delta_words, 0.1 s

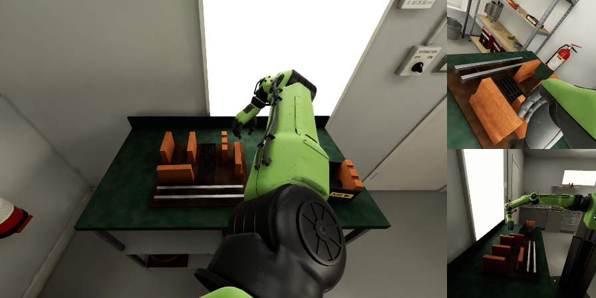R 96 507 607, 0 100 -1, -91 0 -42, 38, tips 15 20 124, 21 73 126, 4 74 126, -13 74 122. Base. Head -60 45. Camera 662, 0 70 71, 100 0 0

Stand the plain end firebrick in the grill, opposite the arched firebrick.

R left 3 away 1 cw 1 open 1t500500500i500500500m500500500 B500500500
